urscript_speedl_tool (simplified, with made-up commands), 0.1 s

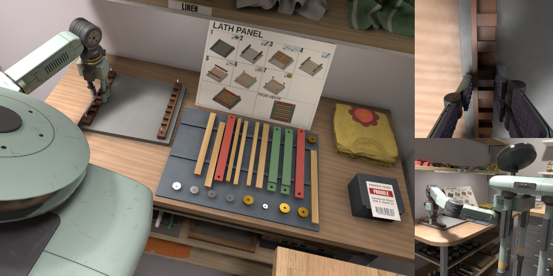R -306 841 854, 0 100 0, 99 0 -16, 27. Base. Camera 1682, 6 77 63, 100 -8 0

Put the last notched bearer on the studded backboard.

speedl(in_tool([0.000, 0.000, 0.000, 0.00, 0.00, 0.00]), a=5)
rq_move(226)
set_base([0.000, 0.000, 0.00])
